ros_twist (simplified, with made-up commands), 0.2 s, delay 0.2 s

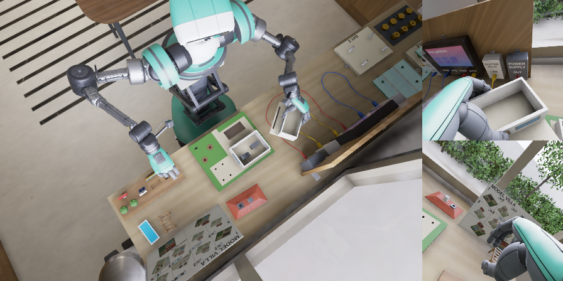R 437 -401 273, 19 -2 -98, 98 0 19, 32, tips 15 23 124, 23 70 125, 7 71 125, -10 40 66, -22 39 59. L 546 189 186, 19 -28 -94, -82 -57 0, 74, tips 15 -3 125, 20 -92 126, 4 -93 125, -13 -93 121, -28 -102 103. Base. Camera 640 -355 1261, -21 15 -97, 57 82 1

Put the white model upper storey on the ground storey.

right_twist: {linear: {x: 0.000, y: 0.000, z: 0.000}, angular: {x: 0.00, y: 0.00, z: 0.00}}
right_gripper: {position: 0.032}
right_thumb: {thumb_x: 0.000, thumb_y: 0.000, thumb_z: 0.000}
right_index: {index_x: 0.000, index_y: 0.000, index_z: 0.000}
right_middle: {middle_x: 0.000, middle_y: 0.000, middle_z: 0.000}
right_ring: {ring_x: 0.000, ring_y: 0.000, ring_z: 0.000}
right_little: {little_x: 0.000, little_y: 0.000, little_z: 0.000}
left_twist: {linear: {x: 0.001, y: -0.237, z: -0.010}, angular: {x: 0.00, y: 0.02, z: -0.67}}
left_gripper: {position: 0.059}
left_thumb: {thumb_x: 0.000, thumb_y: 0.000, thumb_z: 0.000}
left_index: {index_x: 0.000, index_y: 0.000, index_z: 0.000}
left_middle: {middle_x: 0.000, middle_y: 0.000, middle_z: 0.000}
left_ring: {ring_x: 0.000, ring_y: 0.000, ring_z: 0.000}
left_little: {little_x: 0.000, little_y: 0.000, little_z: 0.000}
cmd_vel: {linear: {x: 0.000, y: 0.000}, angular: {z: 0.00}}
